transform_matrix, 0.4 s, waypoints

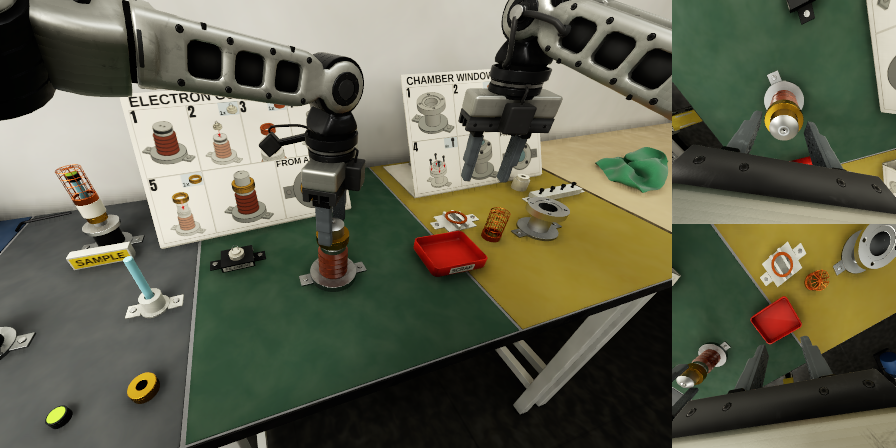R 567 -199 183, 0 0 -100, 0 -100 0, 46. L 499 42 115, 0 0 -100, 97 -22 0, 60. Base. Head 5 37. Camera 127 7 395, 80 6 -60, 8 -100 0
right matrix: 1.000 0.003 0.001 0.567 0.003 -1.000 -0.004 -0.199 0.001 0.004 -1.000 0.183; gripper: 0.046
left matrix: 0.223 0.975 -0.001 0.499 0.975 -0.223 -0.001 0.042 -0.001 -0.001 -1.000 0.115; gripper: 0.060
base: 0.000 0.000 0.000
head: 0.080 0.641

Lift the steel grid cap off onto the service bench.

right matrix: 1.000 0.003 0.002 0.567 0.003 -1.000 -0.004 -0.199 0.002 0.004 -1.000 0.183
left matrix: 0.222 0.975 -0.001 0.499 0.975 -0.222 -0.001 0.043 -0.001 -0.001 -1.000 0.118; gripper: 0.028
head: 0.078 0.639
